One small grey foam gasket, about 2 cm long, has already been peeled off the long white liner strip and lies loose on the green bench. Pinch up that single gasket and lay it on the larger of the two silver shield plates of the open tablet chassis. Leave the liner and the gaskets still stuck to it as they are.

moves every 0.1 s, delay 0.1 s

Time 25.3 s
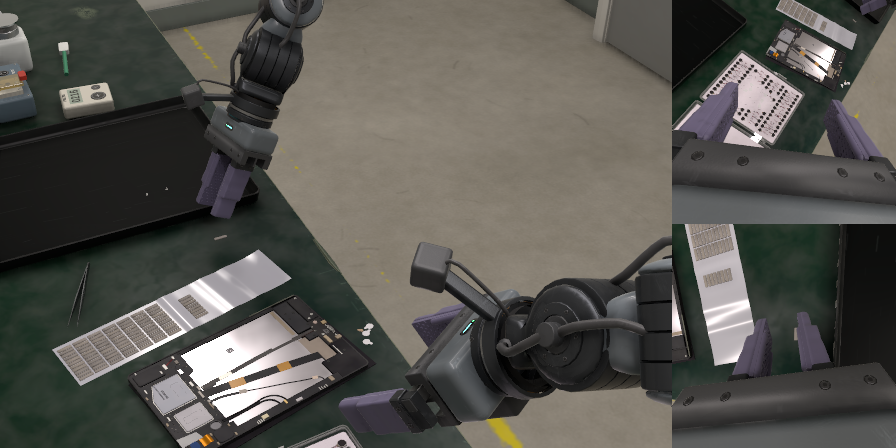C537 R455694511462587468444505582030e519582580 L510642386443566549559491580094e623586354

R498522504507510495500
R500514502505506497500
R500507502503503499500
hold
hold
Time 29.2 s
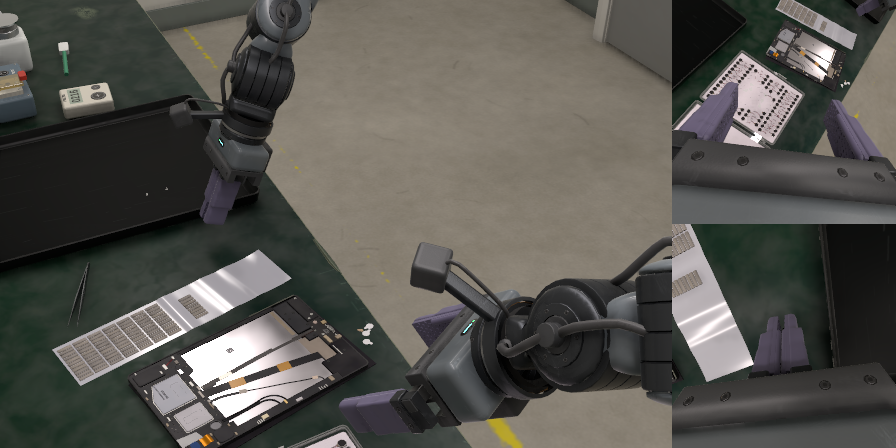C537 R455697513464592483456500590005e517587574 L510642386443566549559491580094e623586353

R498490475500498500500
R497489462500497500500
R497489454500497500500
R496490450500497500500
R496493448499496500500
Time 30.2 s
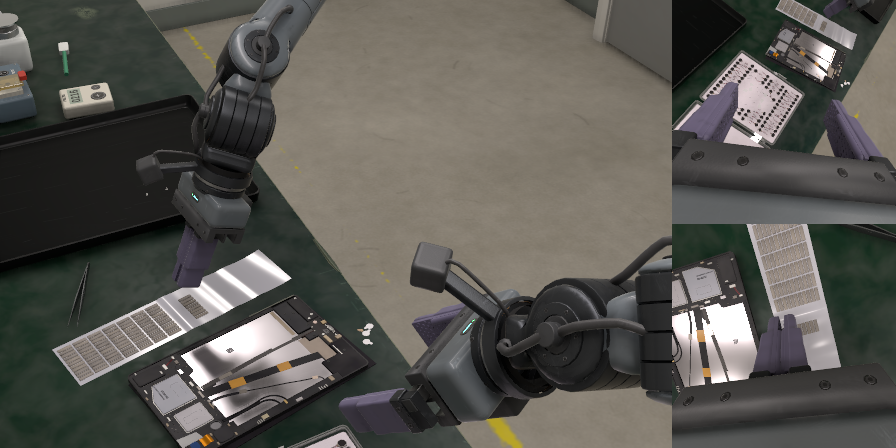C537 R452691469466591478446500584004e510598549 L510642386443566549559491580094e623586354

R496507450500497501500
R497511456500497501500
R498514463500497500500
R498514473500497500500
R498513482
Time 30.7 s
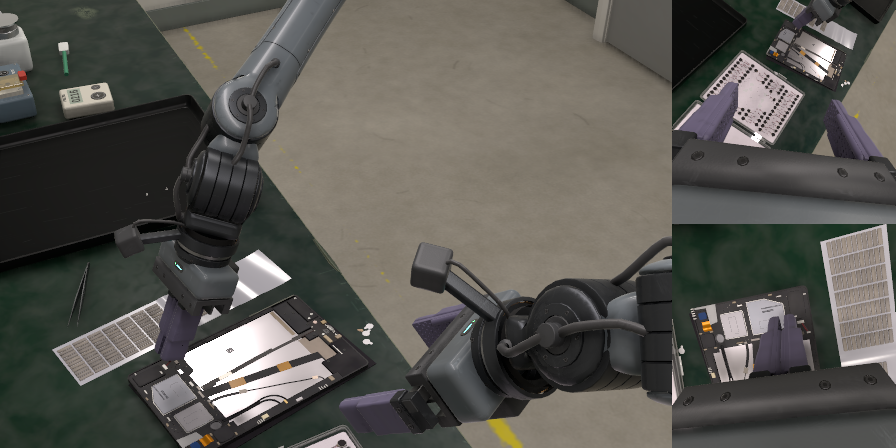C537 R450696443467591476441500581004e506600524 L510642386443566549559491580094e623586354

R500511491
R500508496
R500506499
R500504500
hold
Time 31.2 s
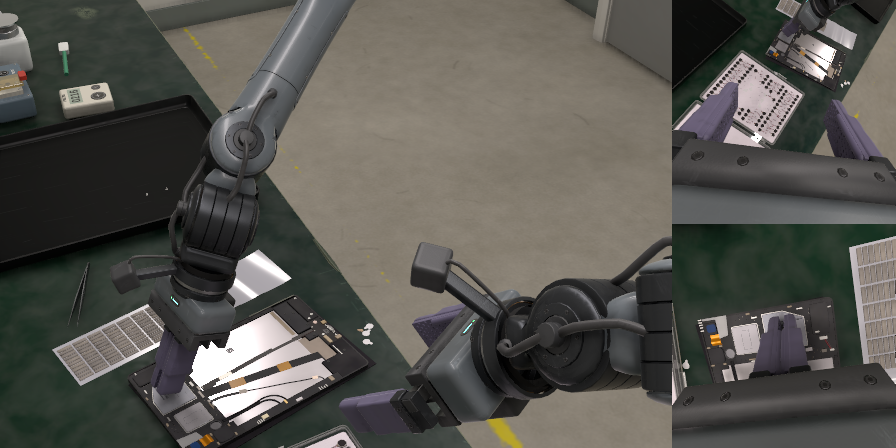C537 R450701438467591475440500580004e506600515 L510642386443566549559491580094e623586354

hold
R500500500
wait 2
R500501500
R500502500499500500514
hold
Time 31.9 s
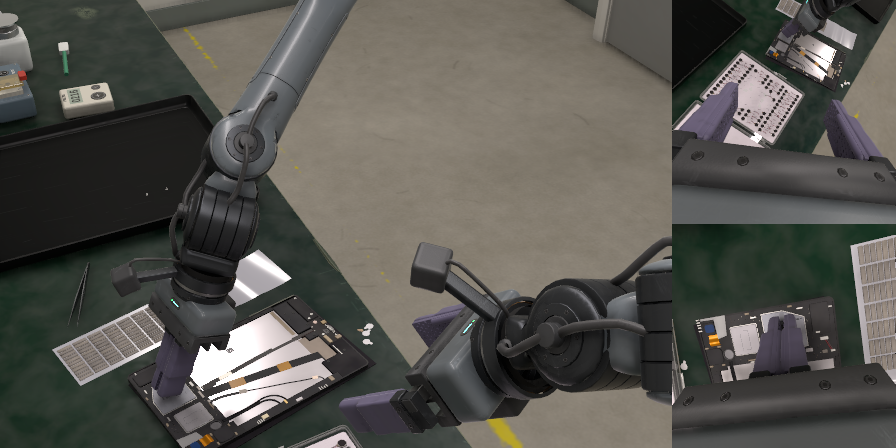C537 R450702438467591475440500580004e506600514 L510642386443566549559491580094e623586354

R500500500
hold
hold
hold
R500499500
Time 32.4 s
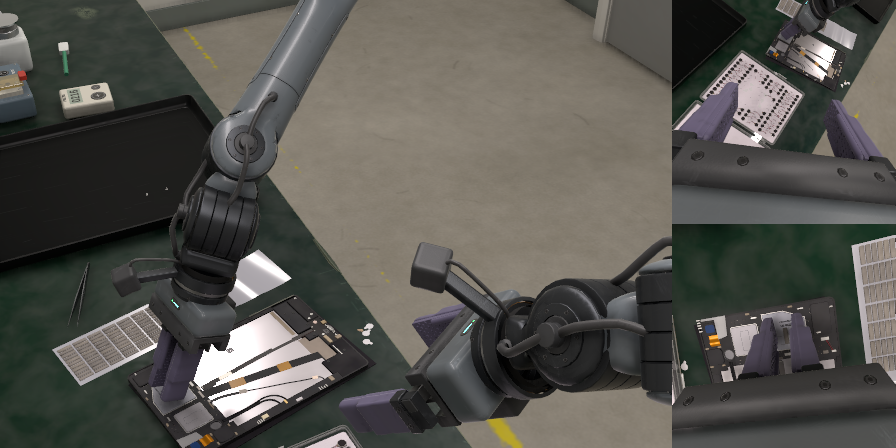C537 R450702437467591475440500580018e506600514 L510642386443566549559491580094e623586354

R500495500
R501490501501500500540
R503481503500500500540
R506474506500500500540e503503526
R511470510500500500540e506503531
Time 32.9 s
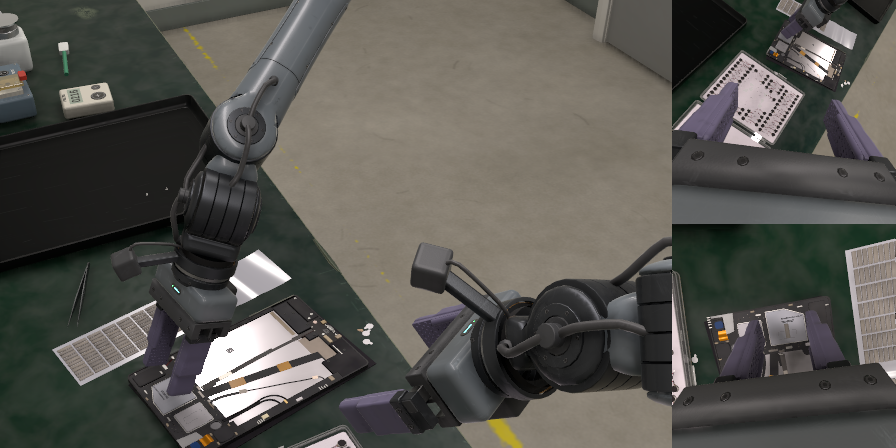C537 R451695438466591475440500580054e505600519 L510642386443566549559491580094e623586354

R516469512500500500533e507502533
R518472515
R519477516
R516483514
R512490510
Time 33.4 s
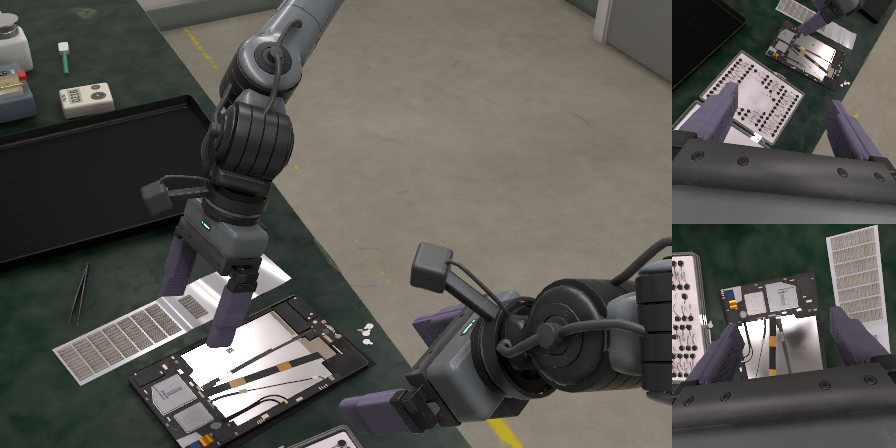C537 R460680446466591475440500580094e509601537 L510642386443566549559491580094e623586354

R506495505
hold
hold
hold
hold
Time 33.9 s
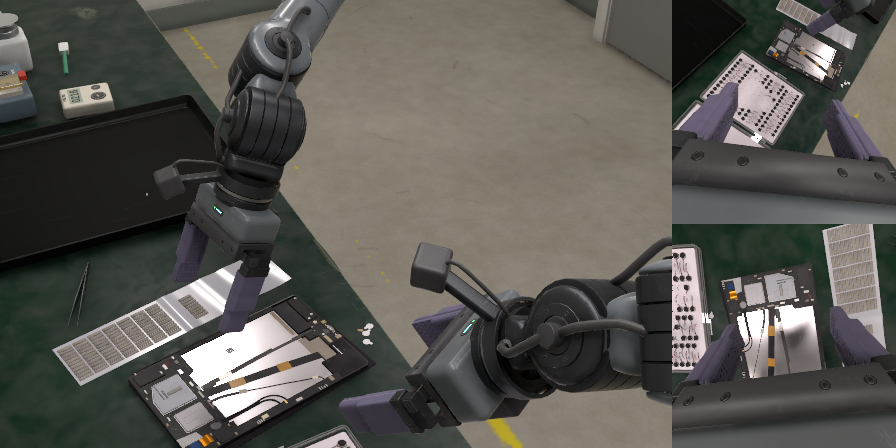C537 R462678448466591475440500580094e510601541 L510642386443566549559491580094e623586354

hold
hold
hold
hold
hold
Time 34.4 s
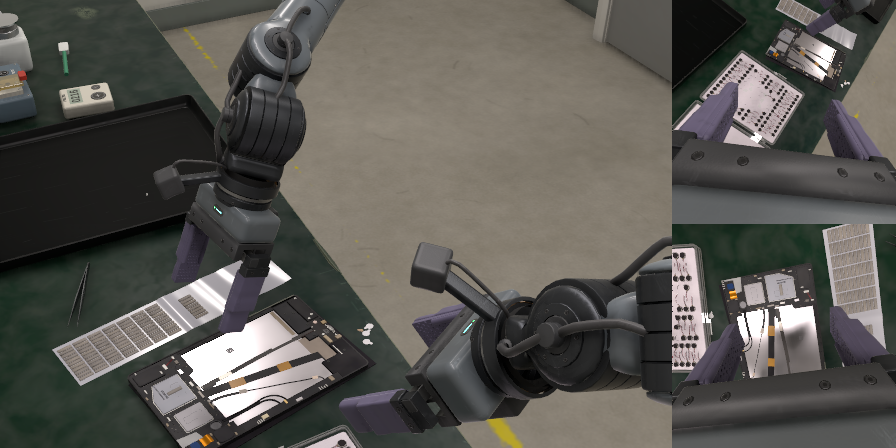C537 R462678448466591475440500580094e510601541 L510642386443566549559491580094e623586354

done
